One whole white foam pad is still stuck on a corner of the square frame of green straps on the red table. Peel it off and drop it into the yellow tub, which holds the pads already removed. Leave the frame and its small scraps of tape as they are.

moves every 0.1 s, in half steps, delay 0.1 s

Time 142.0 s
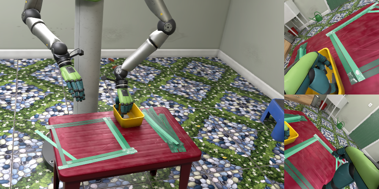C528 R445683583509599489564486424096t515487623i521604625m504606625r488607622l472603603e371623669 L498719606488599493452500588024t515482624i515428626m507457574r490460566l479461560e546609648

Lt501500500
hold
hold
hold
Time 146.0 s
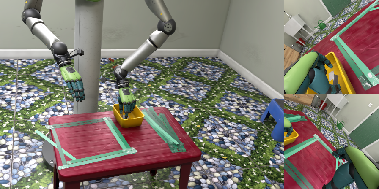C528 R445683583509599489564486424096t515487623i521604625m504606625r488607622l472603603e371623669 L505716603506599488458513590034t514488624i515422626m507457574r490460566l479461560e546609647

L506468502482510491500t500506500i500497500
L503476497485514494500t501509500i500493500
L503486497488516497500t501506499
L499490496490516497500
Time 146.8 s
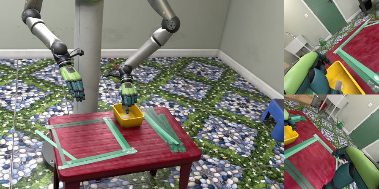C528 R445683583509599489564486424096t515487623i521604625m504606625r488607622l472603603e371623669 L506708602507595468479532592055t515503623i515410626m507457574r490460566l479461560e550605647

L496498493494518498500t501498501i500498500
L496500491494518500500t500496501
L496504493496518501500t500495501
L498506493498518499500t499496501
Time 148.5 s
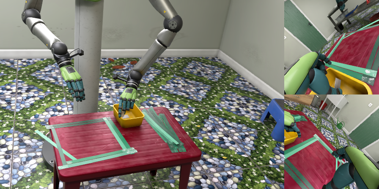C528 R445683583509599489564486424096t515487623i521604625m504606625r488607622l472603603e371623669 L502712597493594465519535592051t515498624i515408626m507457574r490460566l479461560e552602640

L481512493518502496500
L477510500518504496500e497498481
L476508504516508496500
L478506504514514495500
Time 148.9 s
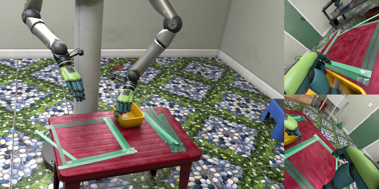C528 R445683583509599489564486424096t515487623i521604625m504606625r488607622l472603603e371623669 L498714596495597477522524595051t515498624i515408626m507457574r490460566l479461560e551602637

L477504508509522496500
L477502510507528498500
L480500511504532499500
L483498508500536500500
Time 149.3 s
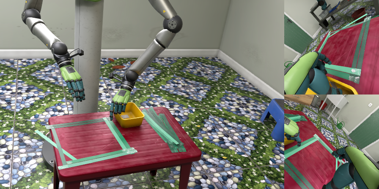C528 R445683583509599489564486424096t515487623i521604625m504606625r488607622l472603603e371623669 L493715598495599485537515592051t515498624i515408626m507457574r490460566l479461560e551601634

L485500510499538502500
L489500510499536502500t500500501
L491500510502536501500
L492500508502536501500
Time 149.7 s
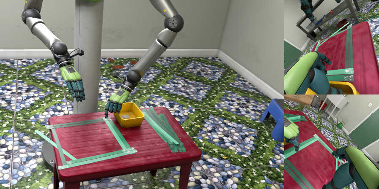C528 R445683583509599489564486424096t515487623i521604625m504606625r488607622l472603603e371623669 L489715600491599487561516578051t515498624i515408626m507457574r490460566l479461560e552599631

L492500508500536500500
L491500510500534500500
L493500511500536500500
L493500511500536500500
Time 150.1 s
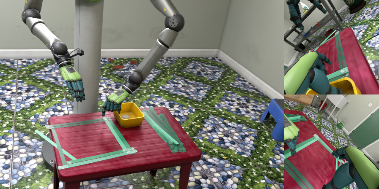C528 R445683583509599489564486424096t515487623i521604625m504606625r488607622l472603603e371623669 L487715603488599490579516559051t515498625i515408626m507457574r490460566l479461560e552597626

L495500511502536501500
L495500511502534501500
L498500508500520500500
L499500504
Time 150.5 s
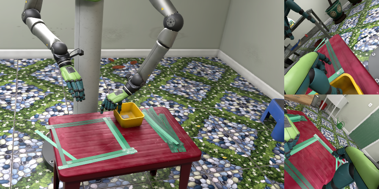C528 R445683583509599489564486424096t515487623i521604625m504606625r488607622l472603603e371623669 L486715605485599494592516535051t515498625i515408626m507457574r490460566l479461560e549595617

hold
hold
hold
Rt517509502i501506498m500503499r500501500
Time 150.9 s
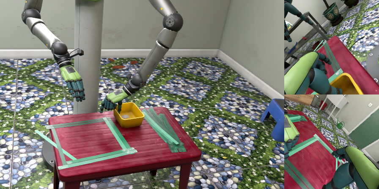C528 R445683583509599489564486424096t515487623i521604625m504606625r488607622l472603603e371623669 L485715606485599495593516532051t515498625i515408626m507457574r490460566l479461560e549595617

Rt547539497i502517492m500515497r499508497l498503498
Rt558569480i504532480m500527492r498515494l496507495
Rt536587460i505531477m500537482r496529483l491515489
Rt495580455i503519484r496530479l490517485
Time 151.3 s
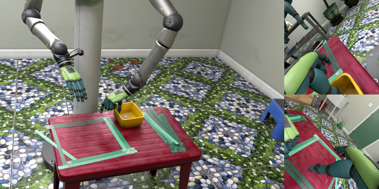C528 R445683583509599489564486424075t573538613i524628612m504629620r486619617l470605602e371623669 L485715606485599495593516533051t515498625i515408626m507457574r490460566l479461560e549595617

Rt478550470i502508492m500514489l492514487
Rt485518490m501507493r499504496l497504495
Rt493502502i501502498m500496504r500497503l498502497
Rt495493510i502491508m500455521r501475516l500492506
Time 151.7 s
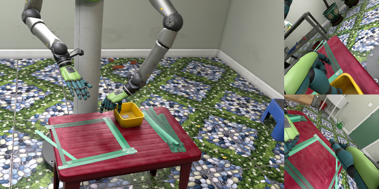C528 R445683583509599489564486424029t560601576i526639602m504651605r483642601l462619590e371623669 L485715606485599495593516533051t515498625i515408626m507457574r490460566l479461560e549595617

Rt488487515i502479515m501404505r504423514l505457515
Rt480482514i502475516m501402456r507401474l514425492
Rt479484509m501442439r506429441l516432457
Rt485493502i500491504l517469450
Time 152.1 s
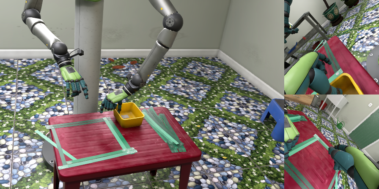C528 R445683583509599489564486424000t543585593i529617618m505543591r489546598l466550597e371623669 L485715606485599495593516533051t515498625i515408626m507457574r490460566l479461560e549595617

Rt494498499i500495502l504497471
Rt499497501m500500496l499499493
R498502499t500497501r500500498l500500498 L500498500
R485506496501504502500t500497501l500500498 L506486502500498500500
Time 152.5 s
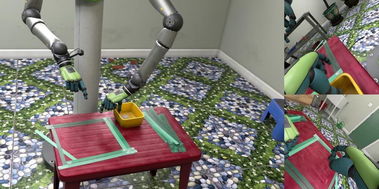C528 R445683583509599489564486424000t533580594i529610621m506540565r490537560l478537557e371623669 L485715606485599495593516533051t515498625i515408626m507457574r490460566l479461560e549595617

R467514491503510503500t500499500l500501498 L512472501500492500500e527478507
R445526487506516502500 L518454501500486500500
R430534483506522502500 L523440500500484500500t500505500i500495500
R422538481507524504500 L528436497502480499500t500511499i500489499
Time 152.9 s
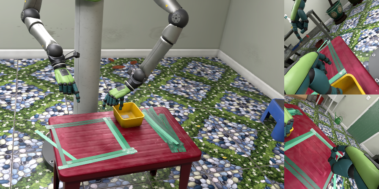C528 R436687581507599492556489418000t533578594i529610621m506540564r490537559l478537555e369623670 L489707606486599493591515539051t515499625i515408626m507457574r490460566l479461560e555590619

R420542481507524504500 L532436490502476499500t500513498i500488498
R423542479507522504500 L545436479502472499500
R424546482507524504500 L563434467502468499500
R427548480507524504500 L571438461502466499500
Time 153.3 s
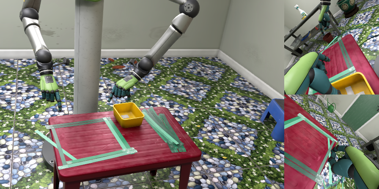C528 R418696577503600497541496409000t533578594i529610621m506540564r490537559l478537555e368622671 L498693602489599493581513557071t515512623i515395624m507457574r490460566l479461560e566579626

R428552483509524505500 L574442458502466499500
R434554482507522504500 L574448456503466497500
R440560486507522504500 L575452454501466496500
R452556487507520506500 L565462459501472498500
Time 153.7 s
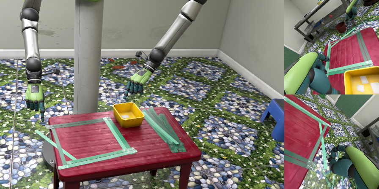C528 R403708573501600503524503403000t533578594i529610621m506540564r490537559l478537555e369622667 L515680592493599492564510576072t515513623i515395624m507457574r490460566l479461560e574564628

R465550491505516503500 L554470467502476499500
R479536494501512502500 L538480475502484499500
R488524497501508502500 L525486484501490498500
R496512499 L512494495
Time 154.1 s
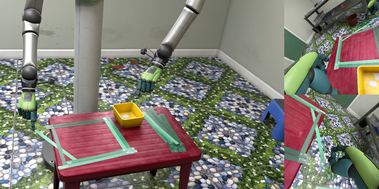C528 R396718572500600507513507401000t533578594i529610621m506540564r490537559l478537555e374621661 L525674586495600493551509585072t515513623i515395624m507457574r490460566l479461560e576555629

L504498499
R498500499
hold
R500502500
R507514498
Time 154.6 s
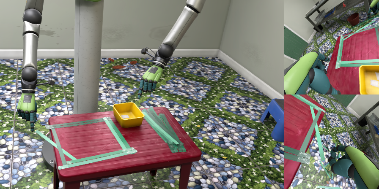C528 R395719571499600507512507401000t533578594i529610621m506540564r490537559l478537555e375621660 L526674585496600493550509586072t515513623i515395624m507457574r490460566l479461560e577554629

R514528495
R515532498
R513526499
R512518503
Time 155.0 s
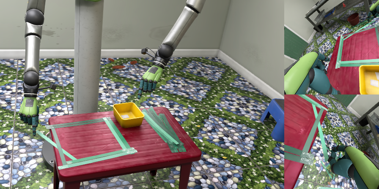C528 R398725571499600507512507401000t533578594i529610621m506540564r490537559l478537555e379620655 L526674585496600493550508586072t515513623i515395624m507457574r490460566l479461560e577554629

R513510506
R515506512
R515502514
R516500517
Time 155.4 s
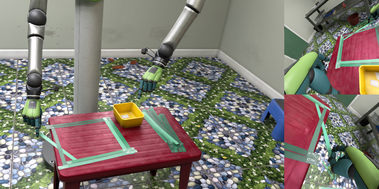C528 R401727573499600507512507401000t533578594i529610621m506540564r490537559l478537555e383619653 L526674585496600493550508586072t515513623i515395624m507457574r490460566l479461560e577554629

R518500517
R518500517
R520500518
R519500515
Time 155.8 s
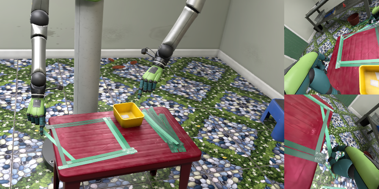C528 R405727577499600507512507401000t533578594i529610621m506540564r490537559l478537555e384621658 L526674585496600493550509586072t515513623i515395624m507457574r490460566l479461560e577554629

R517500515e500504515
R513500512e495502509
R510500509e496502507
R505500505
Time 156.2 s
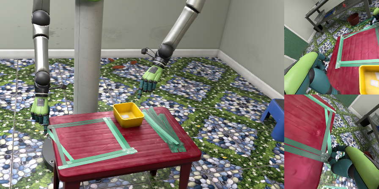C528 R408727579499600507512507401000t533578594i529610621m506540564r490537559l478537555e385622662 L526674585496600493550509586072t515513623i515395624m507457574r490460566l479461560e577554629

hold
hold
hold
R504500501
R507500504
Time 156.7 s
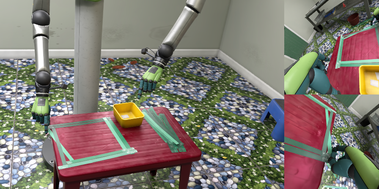C528 R408727580499600507512507401000t533578594i529610621m506540564r490537559l478537555e385622662 L526674585496600493550509586072t515513623i515395624m507457574r490460566l479461560e577554629

R507500504
hold
R495494497
R488486497
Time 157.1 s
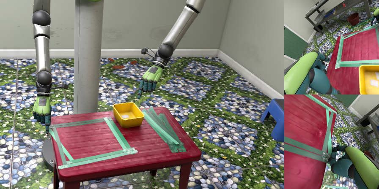C528 R410727581499600507512507401000t533578594i529610621m506540564r490537559l478537555e386623663 L526674585496600493550509586072t515513623i515395624m507457574r490460566l479461560e577554629

R484476504
R484468514
R484474535
R484486552
